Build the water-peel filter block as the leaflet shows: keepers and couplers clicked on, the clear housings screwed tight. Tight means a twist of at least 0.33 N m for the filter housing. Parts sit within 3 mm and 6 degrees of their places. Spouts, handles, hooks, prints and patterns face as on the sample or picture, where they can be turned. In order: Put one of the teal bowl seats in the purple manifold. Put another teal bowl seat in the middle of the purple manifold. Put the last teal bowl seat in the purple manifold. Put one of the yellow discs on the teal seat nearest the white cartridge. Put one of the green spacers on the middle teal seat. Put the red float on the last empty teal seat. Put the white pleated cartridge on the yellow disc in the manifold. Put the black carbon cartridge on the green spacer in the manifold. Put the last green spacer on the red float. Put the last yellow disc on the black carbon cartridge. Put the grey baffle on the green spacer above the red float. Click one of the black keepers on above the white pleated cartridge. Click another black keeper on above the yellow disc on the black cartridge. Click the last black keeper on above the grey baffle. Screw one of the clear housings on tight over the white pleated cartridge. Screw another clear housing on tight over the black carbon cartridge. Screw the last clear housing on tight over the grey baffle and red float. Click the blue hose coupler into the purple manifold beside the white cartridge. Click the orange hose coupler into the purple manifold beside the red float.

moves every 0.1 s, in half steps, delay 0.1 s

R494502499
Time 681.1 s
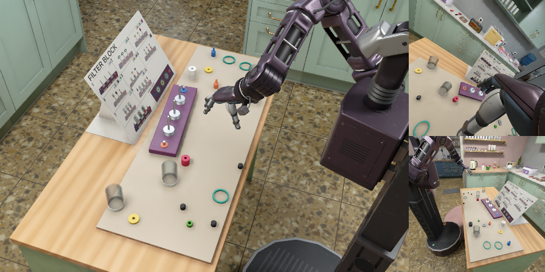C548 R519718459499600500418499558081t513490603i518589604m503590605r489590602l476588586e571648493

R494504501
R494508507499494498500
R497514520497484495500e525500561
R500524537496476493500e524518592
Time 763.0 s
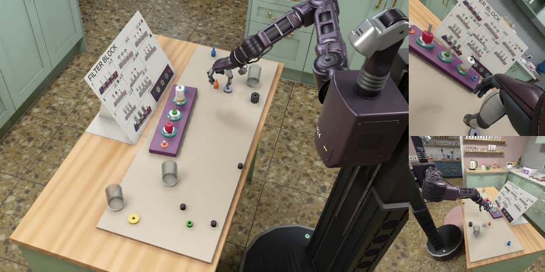C548 R526770555499600500406499535043t512512604i520567605m505567605r492534554l482533550e602697564

R595534508499506498500e603486470
R591532507500506498500e603494464
R577528505500506498500e593500462
R557522503e574498466
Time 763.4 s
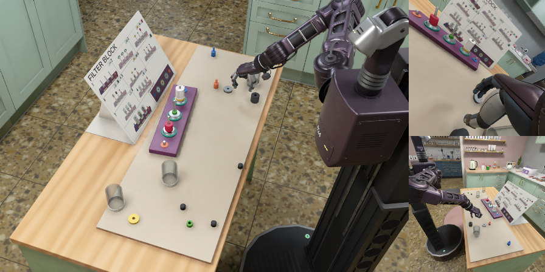C548 R548777558500600500408500540043t512512604i520567605m505567605r492534555l482533550e621695560

R537518500500502498500e549492474
R521512499500502498500e531486482
R507508497e519488488
hold
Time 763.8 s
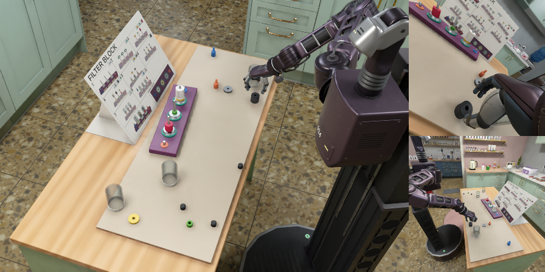C548 R558780559500600500409500542043t512512604i520567605m505567605r492534555l482533550e630697555

hold
hold
hold
R495514495
R496526493e514520493
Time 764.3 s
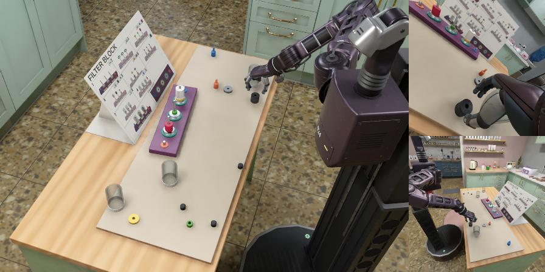C548 R558780559500600500409500542043t512512604i520567605m505567605r492534555l482533550e630697555

R497536495e519536490
R497538495
R497530495
R497520495e512512491
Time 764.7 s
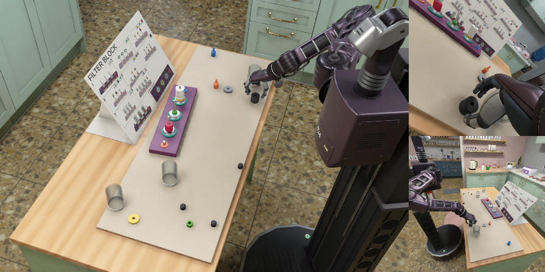C548 R558786559500600500409500542043t512512604i520567605m505567605r492534555l482533550e632704555

R496512493
hold
R497504495
hold
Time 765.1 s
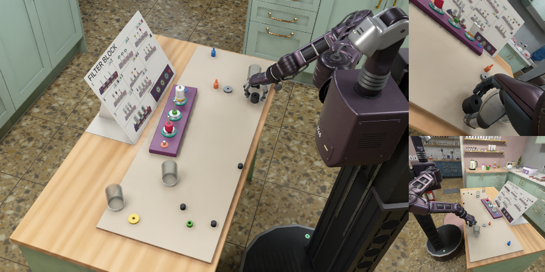C548 R558788559500600500409500542043t512512604i520567605m505567605r492534555l482533550e632708554

Rt500505500i500495500m500495500
hold
Ri500495500m500495500
Rt500504500i500495500m500495500
Ri500496500m500495500
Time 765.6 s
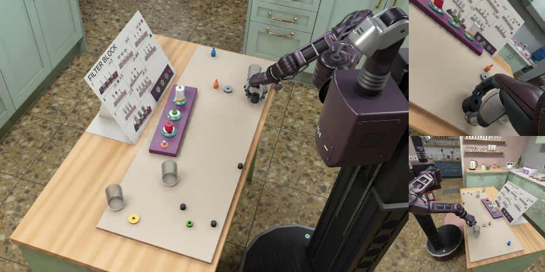C548 R558788559500600500409500542033t512516604i520562605m505562605r492534555l482533550e632708554

Rt500503500i500496500m500495500
Rt500504500i500495500m500495500
Rt500499500i500498500m501495500
Rt500503500m500499499
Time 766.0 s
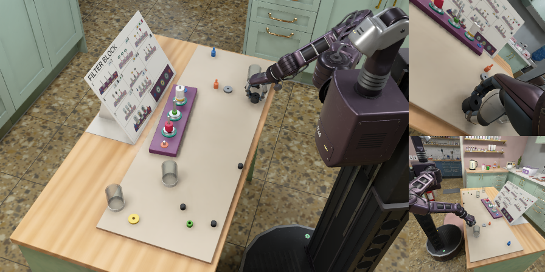C548 R558788559500600500409500542027t512518605i520558605m505557606r492534555l482533550e632707554

Rt501508498i499498499m500498498r500500499l500500498
R497502495t501511498m500498498r500500498l501500498
R492494498t501511498i499496499m500495499
R486484499t501509499r500500498l501501498
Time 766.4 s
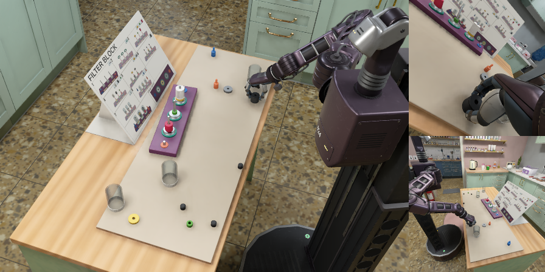C548 R558788559500600500409500542026t513519604i520558605m505557605r492534554l482533549e632707554

R470476503i500495499r500500498l501500498
R455470510498498500500r500500498
R433466515500496500500t500509498m500495498r500500498l500500498
R414468517500496500500
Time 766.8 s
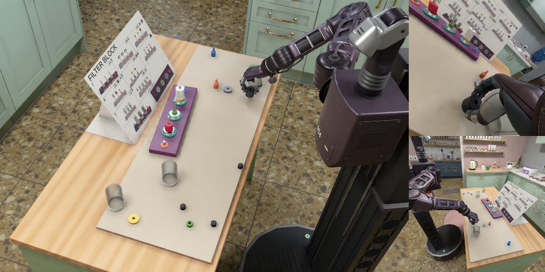C548 R551782561500600500409500541026t513519605i520558605m505557606r492534552l483533547e627702557

R400470514500494500500r500500498l500500498
R396468507500494500500e434488520
R396466497500494500500r500500498l500501498e439496515
R398466487e440502511
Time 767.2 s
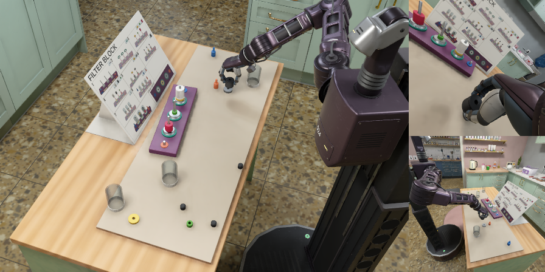C548 R530774565500600499407501538026t513519604i521558605m505557605r492534550l482533545e610699563

R401466477502496500500e443508507
R403466467502494500500r500501499l500501499e446514504
R408466456500494500500
R412466445500494500500
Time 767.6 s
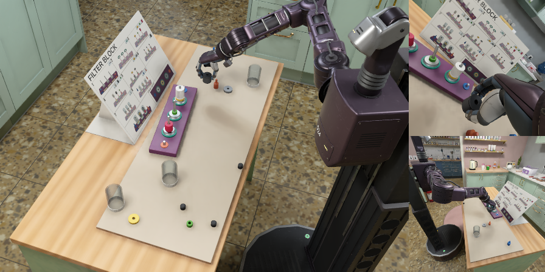C548 R509766560500600500406500534026t513519604i521558605m505557605r492535548l482535543e593702565

R417468434500494500500
R425474425502494500500r499501499
R434488419502494500500
R441498417500494500500
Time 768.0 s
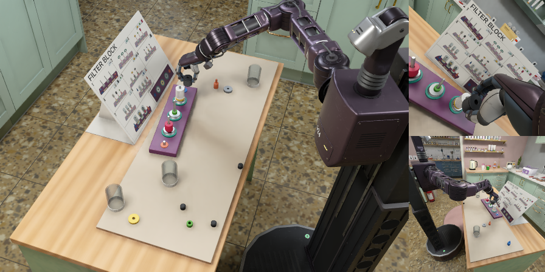C548 R493759546500600500405500530026t513519604i521558605m505557605r492535547l482535543e575705563

R455506426500494500500
R468510441
R478512460500498500500
R487512475500498500500
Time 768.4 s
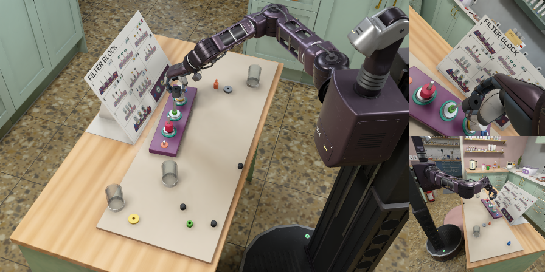C548 R484760532500600500404500527026t513519604i521558605m505557605r491536547l482535543e561708559

R493508486
hold
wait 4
R498510500
R498518500
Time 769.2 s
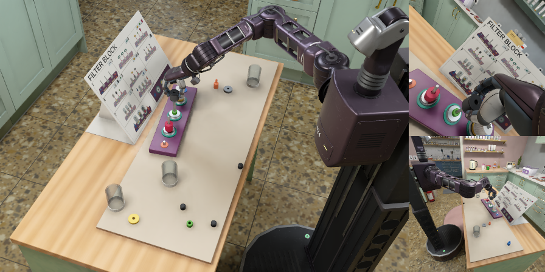C548 R483761530500600500404500526026t513519604i521558605m505557605r491536547l482535543e559709557

R498522500
R499526498
R497534497
R497542497
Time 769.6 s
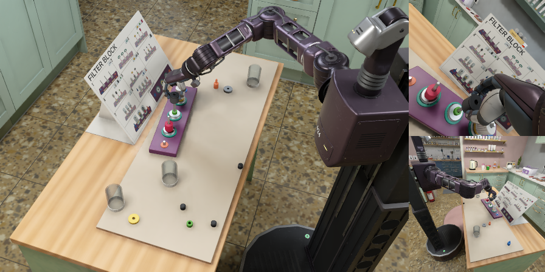C548 R484765530500600500404500526026t513519604i521558605m505557605r491536547l482535543e559710557

R497544497
R499544498
R499534498
R499522498
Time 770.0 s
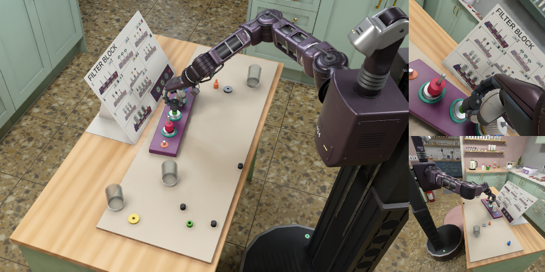C548 R483773530500600500403500526026t513519604i521558605m505557605r491536547l482535543e558712557

hold
hold
hold
R497502497t500505499i499498499m500498499
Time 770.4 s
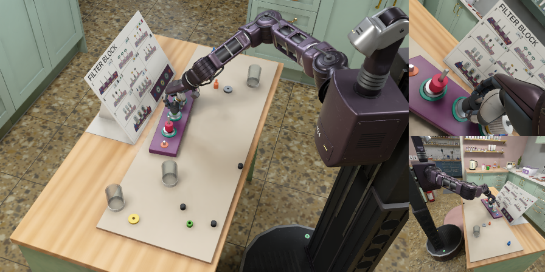C548 R484776530500600500404500526025t513519604i521558605m505557605r491536547l482535543e558713556

R497498497t500499500i500499500m500499500
R497484495t500498500i500502500m500502500
R496470493t500496500i500504500m500504500
R492462480500498500500t500494500i500507500m500508500r500500501l500500501
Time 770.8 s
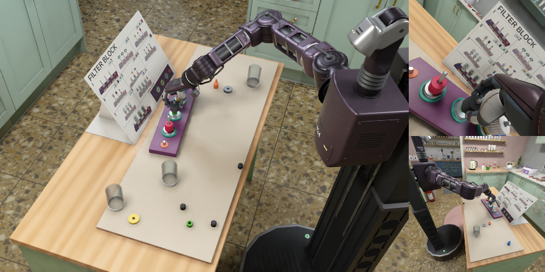C548 R483773530500600500404500526029t512517604i521559605m505558606r491536547l482535543e558713556

R486460462500494500500t500495500m500507500r501497503l501498502
R479466440500490498500t500498500m500504500r500499505l500498504e500484502
R475476420500490498500r500499503l500499503e483490492
R475486402500488500500t500501500i499500500r500500502l500500502e476498486
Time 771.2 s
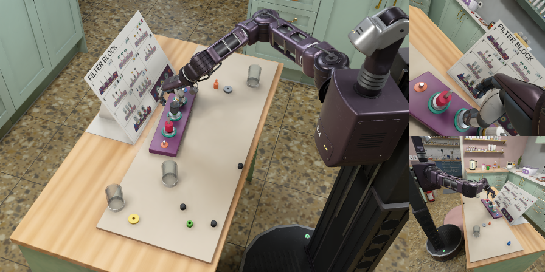C548 R481765521500600500402500521040t512513604i521565605m505565606r492534551l482533545e554711555

R478494390498486500500r500500502l500501503e472500481
R482502389500484500500
R489508389500484500500r500500502l500500501
R495510388500486500500r500500502l500500501
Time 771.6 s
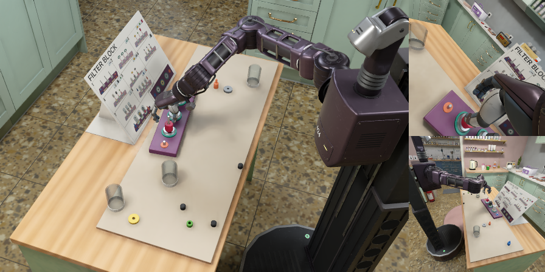C548 R477763498500600500401500511039t512513604i520565605m505565605r492534553l481534549e542712546

R497510387500486500500
R503510388500486500500r500500502e472486471
R509512389498486500500e470464469
R515510391498484500500l501499501e472464463
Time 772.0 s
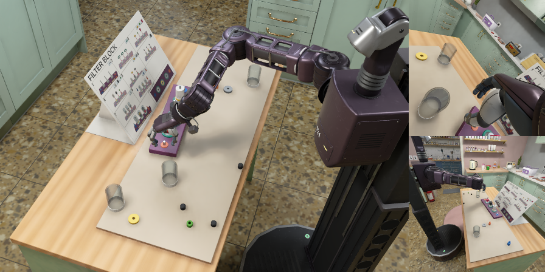C548 R478765474500600500400500501039t512513604i520565605m505565605r492534555l481534549e530713533

R519512391500484500500e473470457
R524518395500486500500e477474458
R528528398500486498500e478476452
R531540402500486498500e483498451
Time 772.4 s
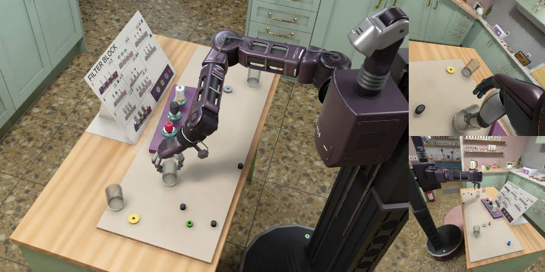C548 R484767452500600500401500490039t512513604i520565605m505565605r492534556l482533550e521707516

R534550407500488500500e487508452
R536554414500488500500e490508455
R539552421500488500500e494518462
R534546434500490500500e499524471
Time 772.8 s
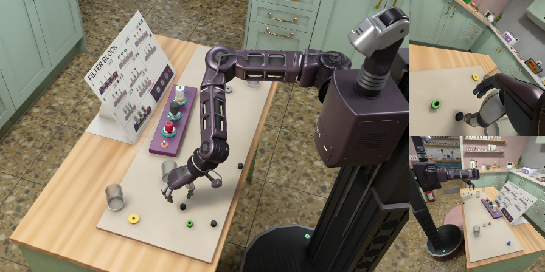C548 R492777432500600500402500480039t512513604i520565605m505565605r492534556l482533550e516709499

R527536447500492500500
R517526463500494500500
R510518476500496500500
R503510488
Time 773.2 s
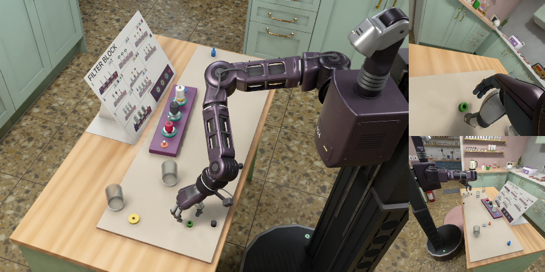C548 R498784423500600500403500475039t512513604i520565605m505565605r492534556l482533550e516714488

hold
R497504497
hold
hold
R495514497t500502500m500499500
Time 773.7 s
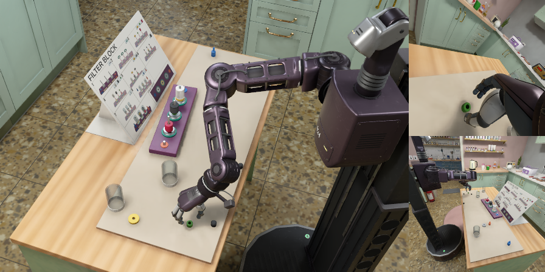C548 R499784422500600500403500475039t512513604i520565605m505565605r492534556l482533550e516715487

R495526497t501507499i500497500m500496499r500500499l500500499
R497532497t500502500i500499500m500499500l500499500
R497530497t500507499i500496500m500496499l500500499
R497524497t500501500m500498500r500500501l500500501
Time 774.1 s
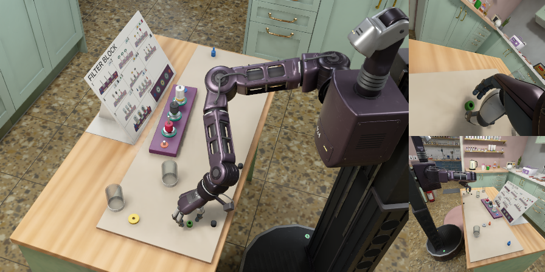C548 R499788422500600500403500475033t513517604i520563605m505563605r492534555l482533550e516717487

R497518497t500504500r500501500l500501500
R497512497t500498500i500501500m500501500r500500501l500500501
Rt500504500i500498500m500498500r500500499l500500499
Rt500498500i500499500m500499500r500499500l501500500
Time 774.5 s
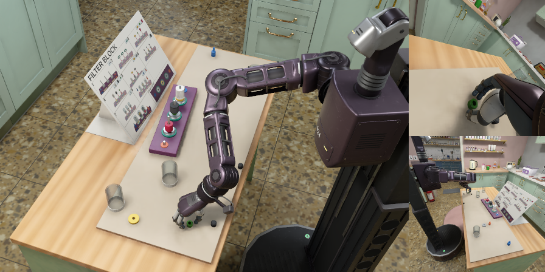C548 R499791422500600500403500475029t513520604i520561605m505561605r492534556l482533550e517719486

Ri500499500
Rt500503500i500496500m500496500
Rt500504500
Ri500496500m500496500r500501500
Rt500503500i500496500m500496500
Rt500503500i500496500m500496500
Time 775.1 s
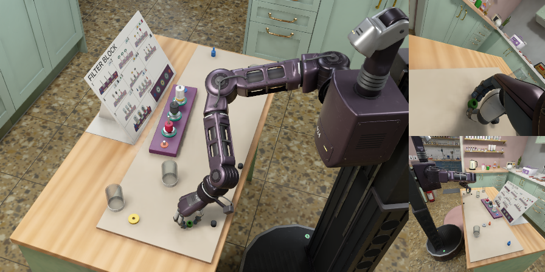C548 R499791422500600500403500475021t513523604i520556605m505556605r492533555l483533550e517719486

Ri500496500m500496500
Rt500503500i500495500m500496500
Rt500498500i500495500m500495500
Rt500501500i500499500m500499500
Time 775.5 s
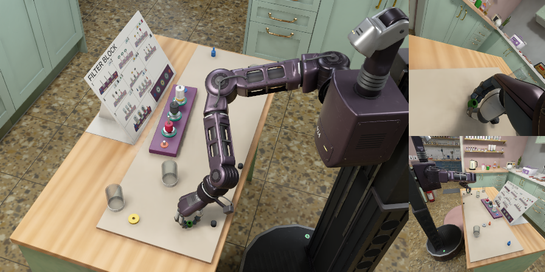C548 R499791422500600500403500475015t513525604i520552605m505552605r492534555l483533550e517719486

Rt500506499i500499499m500499499r500500499l500500499
R497504497t501509498r500500497l500500498
R496496499t501509498i500497499m500498499
R495484505t501507498i499496499m500496499l500500498
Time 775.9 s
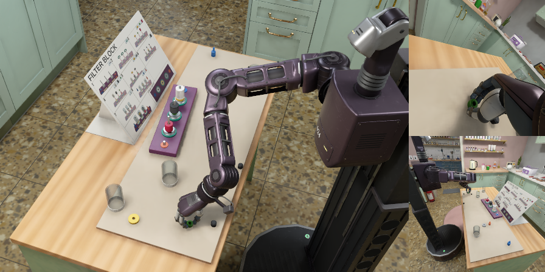C548 R499791422500600500403500475014t513525604i520552605m505552605r492534554l482533549e517719486

R491470521t500506499r500500498l500500498
R488458536r500500498
R483450558r500500498l500500498
R479448573
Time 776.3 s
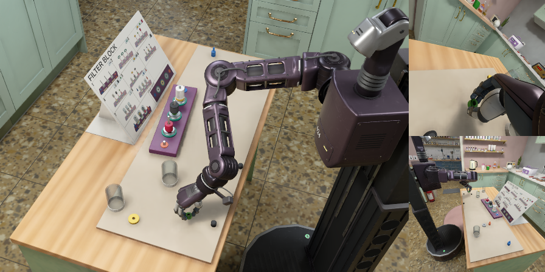C548 R498784427500600500403500475013t513526604i520551605m505551605r492534552l482533547e516714492

R479446583
R478446585t501507498r500501499l500501499
R475452589
R475460593
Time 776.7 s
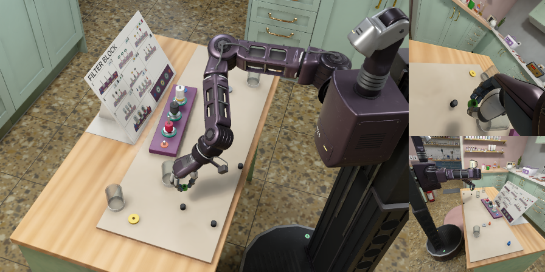C548 R494771445500600500403500475013t513526605i520551605m505551605r492534550l482533545e518704510

R475474599r499501499
R474488603e573478619
R472494602e576484606
R472494602e583490601
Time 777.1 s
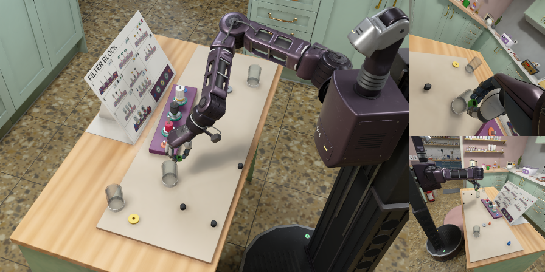C548 R489765466500600500403500475013t513526604i520551605m505551605r491535549l482534545e527698529

R474494605e590496599
R474496605e587500586
R475496601
R474498595
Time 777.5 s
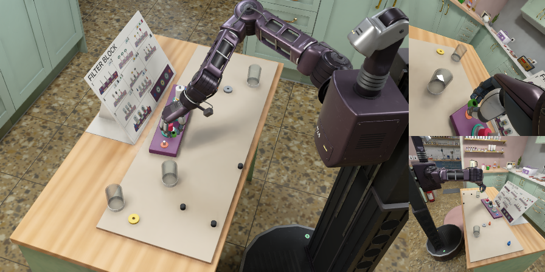C548 R484763489500600500403500475013t513526604i520551605m505551605r491535549l482534545e539696544

R480502579
R484508562e561524545
R487510540e553520537
R490512524
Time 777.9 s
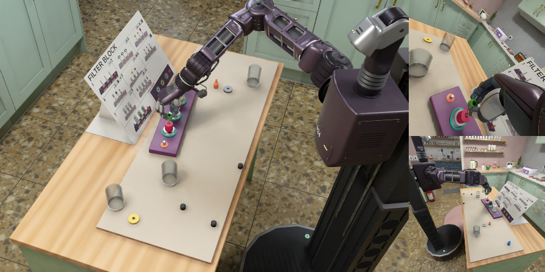C548 R480763507500600500403500474013t513526604i520551605m505551605r491535549l482534545e548698551

R494508509
hold
hold
hold
hold
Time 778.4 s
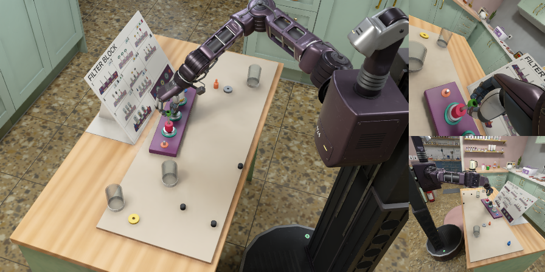C548 R479764510500600500403500475013t513526604i520551605m505551605r491535549l482534545e549699552

hold
Rt502507498
hold
hold
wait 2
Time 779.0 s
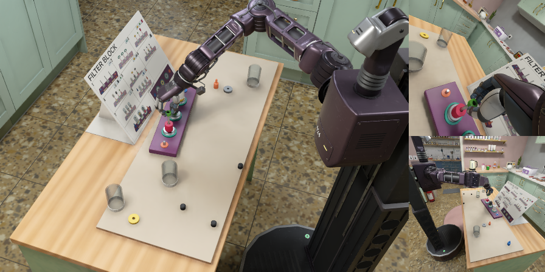C548 R479764510500600500403500475013t514526604i520551605m505551605r491535549l482534545e549699552

hold
R497510497
R497518497
R497524497
R499528498
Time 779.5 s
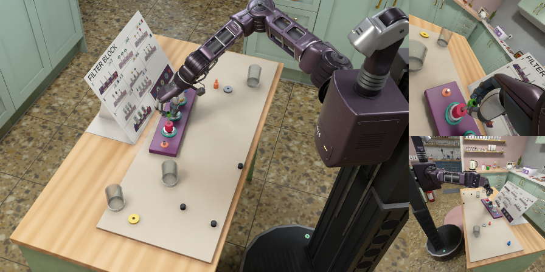C548 R479765510500600500403500475013t514526604i520551605m505551605r491535549l482534545e549699551

R499534498
R497538497
R497534497
R499524498
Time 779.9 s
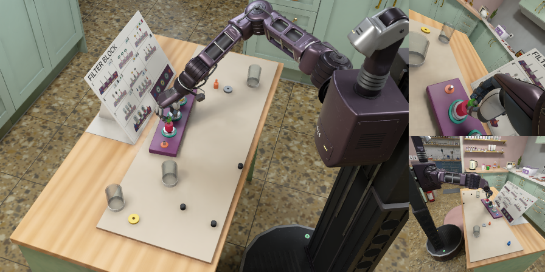C548 R479772510500600500403500475013t514526604i520551605m505551605r491535549l482534545e547702551

R499512498
hold
hold
Rt500503499i500498499m500498499
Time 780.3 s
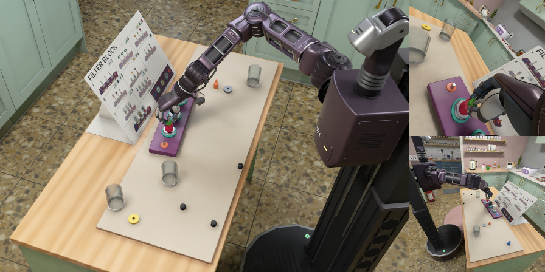C548 R479774510500600500403500475013t514526604i520551605m505551605r491535549l482534545e547703550

R497500497t499500500i500499500m500499500
R497484495500498500500t500498500i500502500m500502500
R496470491t500496500i500505500m500505500
R494460480t500490500i500512500m500513500r500500501l500500501
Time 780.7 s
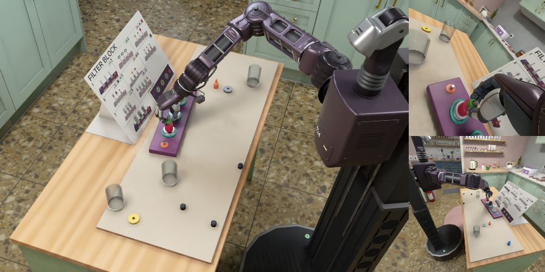C548 R479771510500600500403500474016t513524605i520552605m505552605r491535549l482534545e547702551

R489458467502498499500t500486500i500515500m500515500r500498503l501499502
R484468447502496499500t500490500i500511500l501499503
R478486427504494501500r500499503l500500502
R472500409504492501500r500499502l500500501e471490475
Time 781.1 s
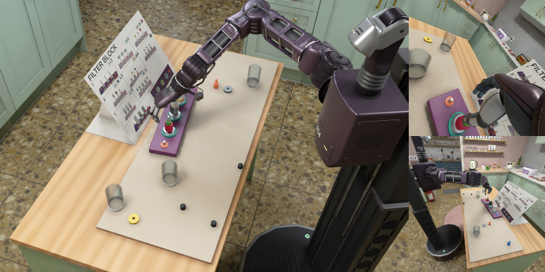C548 R477763501500600501404500472043t513512605i520567605m505567605r491534552l482533547e544699548

R469506396504490501500r500500502l500500501e461488462
R468508390504490501500l500500501
R470510390504490501500r500500502l500500501
R468508390503490503500t499500500l500500501
